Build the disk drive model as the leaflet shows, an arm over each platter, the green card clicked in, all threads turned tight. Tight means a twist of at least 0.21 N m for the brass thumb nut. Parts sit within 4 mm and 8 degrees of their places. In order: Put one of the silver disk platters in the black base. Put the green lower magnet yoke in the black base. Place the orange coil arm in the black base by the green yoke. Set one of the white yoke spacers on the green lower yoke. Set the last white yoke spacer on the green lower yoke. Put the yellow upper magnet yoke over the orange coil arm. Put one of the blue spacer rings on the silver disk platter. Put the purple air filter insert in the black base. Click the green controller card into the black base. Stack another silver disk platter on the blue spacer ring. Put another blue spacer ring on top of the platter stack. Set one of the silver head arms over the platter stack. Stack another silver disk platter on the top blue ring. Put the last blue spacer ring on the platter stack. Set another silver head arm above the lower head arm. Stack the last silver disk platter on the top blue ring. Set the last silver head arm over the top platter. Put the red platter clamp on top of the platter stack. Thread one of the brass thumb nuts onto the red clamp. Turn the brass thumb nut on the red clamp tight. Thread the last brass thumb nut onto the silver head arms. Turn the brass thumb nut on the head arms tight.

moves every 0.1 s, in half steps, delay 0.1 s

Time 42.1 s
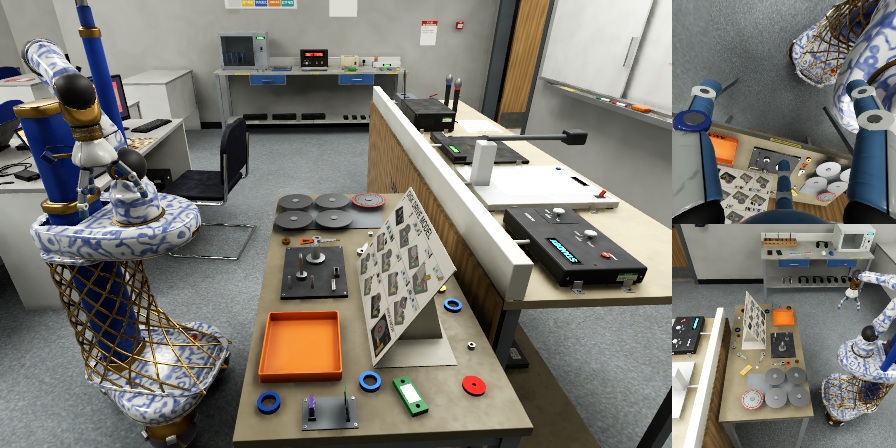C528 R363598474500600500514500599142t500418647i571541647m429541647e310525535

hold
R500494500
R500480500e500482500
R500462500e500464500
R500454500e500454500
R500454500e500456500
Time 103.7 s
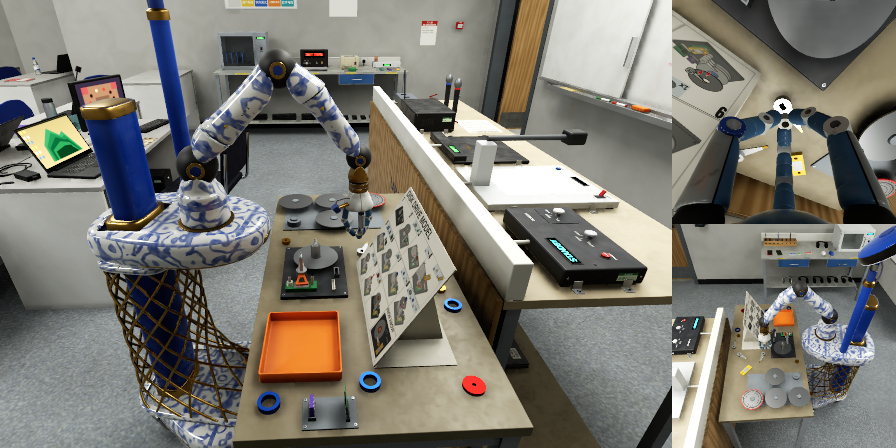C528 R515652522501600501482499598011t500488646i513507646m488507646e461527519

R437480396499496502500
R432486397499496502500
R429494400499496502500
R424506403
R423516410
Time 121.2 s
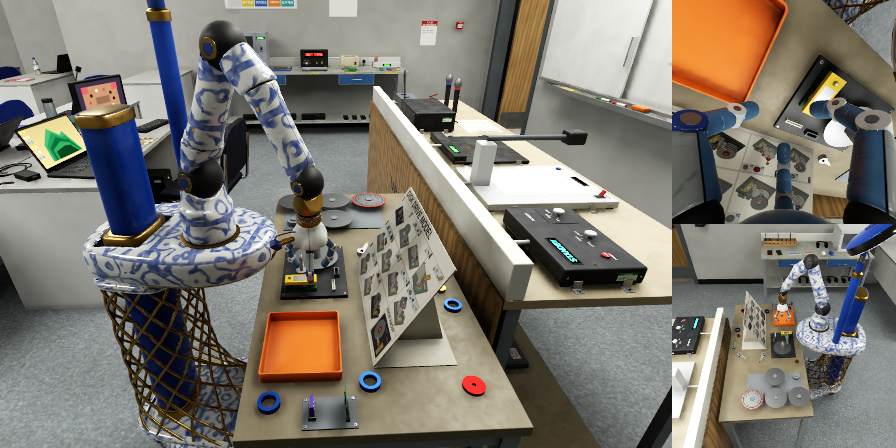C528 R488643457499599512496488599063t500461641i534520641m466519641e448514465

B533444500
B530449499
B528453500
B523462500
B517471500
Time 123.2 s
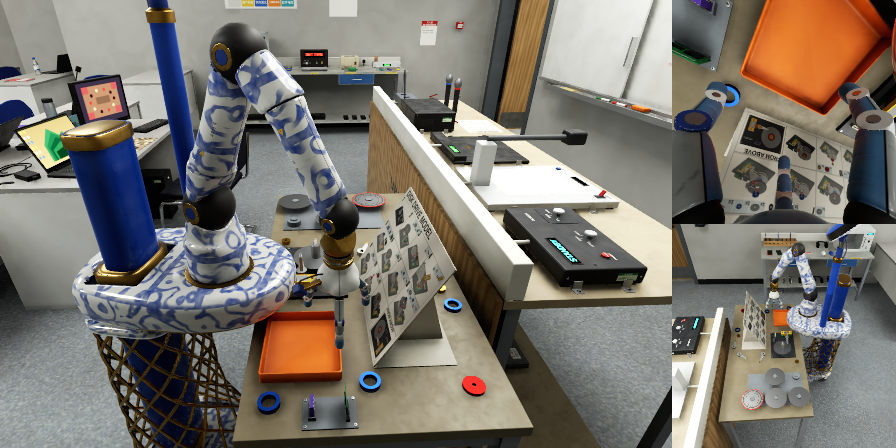C528 R502643422499599512496487599142t500420647i569540647m433539648e461514433

hold
Rt500499500
Rt500502500i499500500m501499500
R502500488t500511500i495497500m506496500
R507500472500502500500t500512500i490494500m510494500
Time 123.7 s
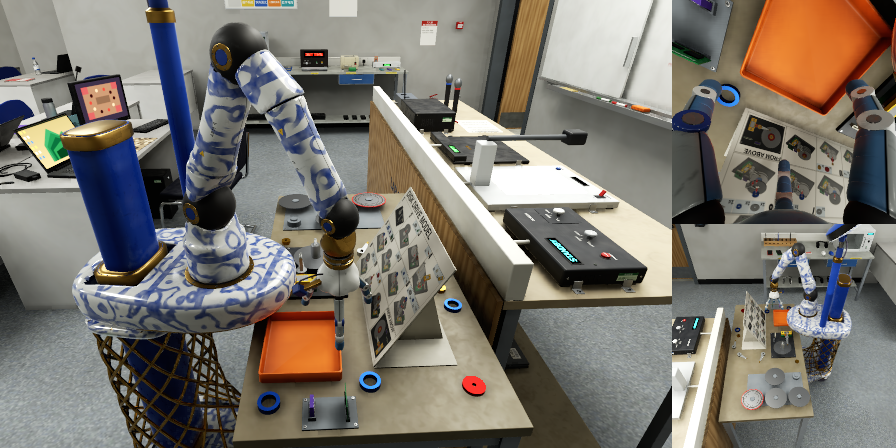C528 R502643421499599512496488599142t500422647i569540647m432540647e461514432

R519504444499512502500t500511500i491495500m510494500
R535508415500526503500t500507499i491495499m509495499
R551524413498534503500t500506500i491495500m509495500
R566542430492536504500t500505500i491495500m510494500
R567560467488536503500t500505500i490494500m511494500
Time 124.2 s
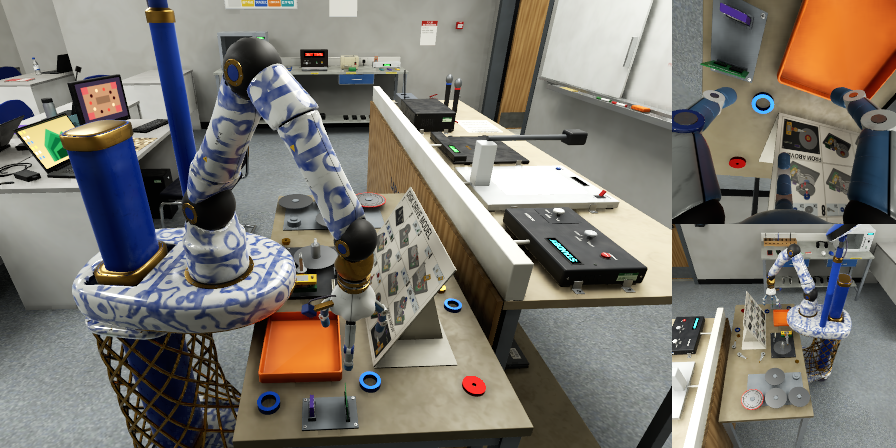C528 R513648403499599511518489598109t500436647i554531647m447531647e472522423

R554570502486532502500t500506500i491495500m510494500
R535562517486522499500t500508500i491495500m510494500
R516546515487510497500t500508500i490494500m510494500
R505526509490502497500t500508500i490494500m510494500
Rt500508500i490494500m504498500
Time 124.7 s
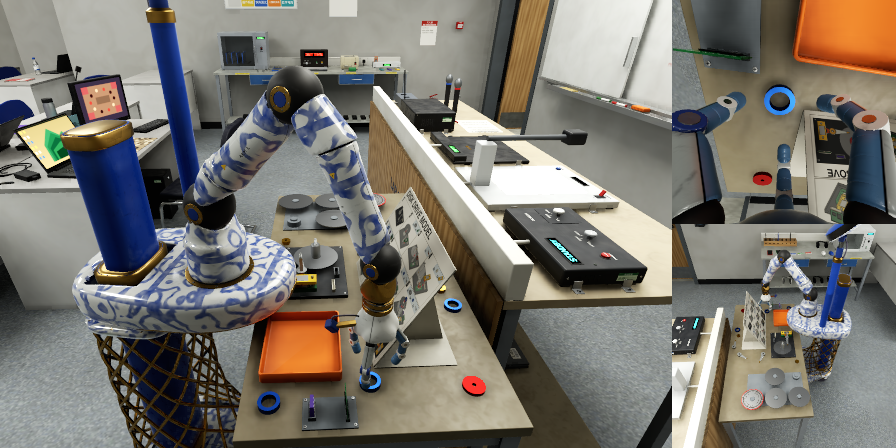C528 R521662404500600501534499594079t500447647i540523647m462522647e485530426

Rt500508500i495497500m504497500
Rt500511500i496497500m504498500
Rt500501500i497498499m502499500
Rt500508499i487493497m512493497
Rt500503500i499500500m501499500
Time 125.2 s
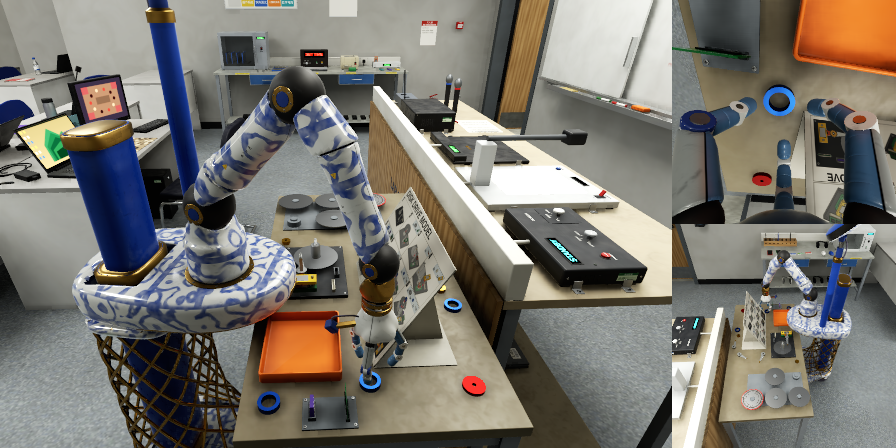C528 R521662404500600500534500594056t500458646i528516646m471517646e485530426

Rt500505500
R498502499t500503500
R494512495
R492524491500502500500m499501500
R492540491
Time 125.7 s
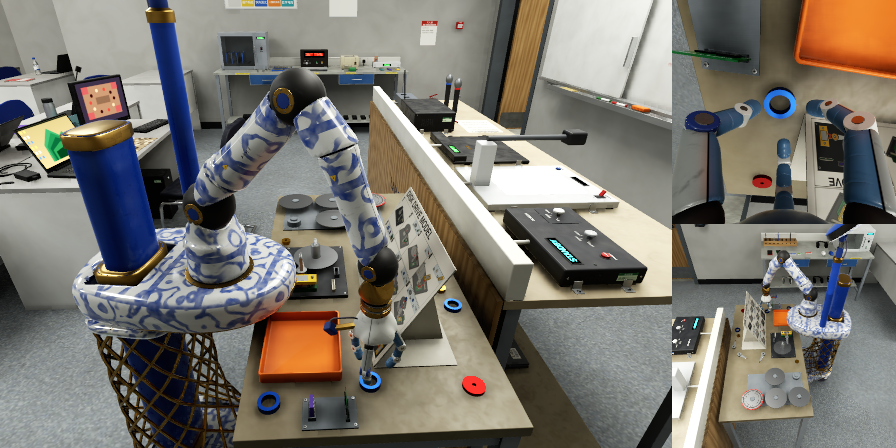C528 R520665403500600500534500594059t500462646i532519647m468518647e486531425

R495546493
R498538496
R498524499
R498512499
hold
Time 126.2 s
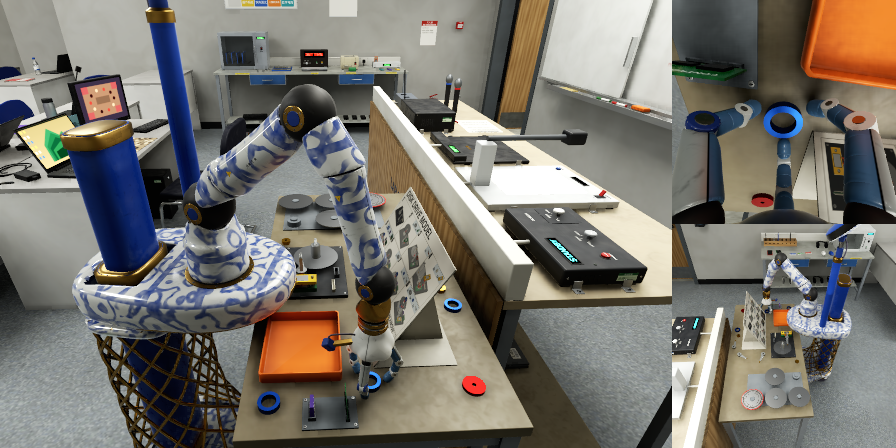C528 R519672402500600500535500594059t500462646i532519646m467519647e489536421

R500504500
hold
Rt500503500i497498500m503498500
Rt500504500i496498500m504498500
R500502500t500504500
Rt500504500i496498500m504498500
Rt500504500i496498500m504498500
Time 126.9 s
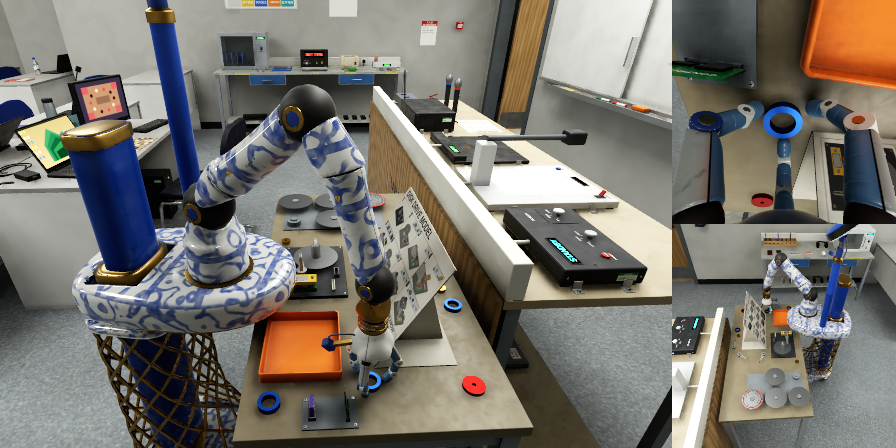C528 R519672403500600500535500594052t500467646i530517646m471517646e489536421

Rt500504500m504498500
Rt500504500i496498500m504498500
Rt500504500m504498500
Rt500504500i496498500m504498500
Rt500504500m504497500
